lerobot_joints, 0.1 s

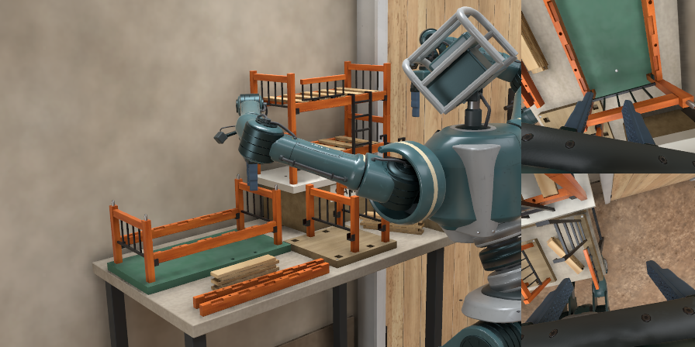R joints 143 53 -109 94 -56 112 -137, 389 -288 1104, -1 0 -100, 0 -100 0, 110. L joints 118 47 -106 84 -72 96 96, 507 285 963, 1 0 -100, 87 -49 1, 44. Torso joints 257. Base. Camera -917 1322 1406, 78 -58 -23, -61 -79 -4
{"right_j1.pos": 142.9, "right_j2.pos": 52.5, "right_j3.pos": -108.8, "right_j4.pos": 94.2, "right_j5.pos": -56.0, "right_j6.pos": 111.8, "right_j7.pos": -136.9, "right_grip.pos": 100, "left_j1.pos": 117.6, "left_j2.pos": 47.0, "left_j3.pos": -106.2, "left_j4.pos": 84.4, "left_j5.pos": -72.4, "left_j6.pos": 96.0, "left_j7.pos": 96.2, "left_grip.pos": 40, "t1.pos": 257.3, "forward.pos": 0.0, "left.pos": 0.0, "turn_left.pos": 0.0}

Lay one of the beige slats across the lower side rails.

{"right_j1.pos": 142.9, "right_j2.pos": 52.5, "right_j3.pos": -108.8, "right_j4.pos": 94.2, "right_j5.pos": -56.0, "right_j6.pos": 111.8, "right_j7.pos": -136.9, "right_grip.pos": 100, "left_j1.pos": 120.0, "left_j2.pos": 44.7, "left_j3.pos": -103.6, "left_j4.pos": 89.4, "left_j5.pos": -69.5, "left_j6.pos": 98.3, "left_j7.pos": 99.9, "left_grip.pos": 40, "t1.pos": 257.3, "forward.pos": 0.0, "left.pos": 0.0, "turn_left.pos": 0.0}
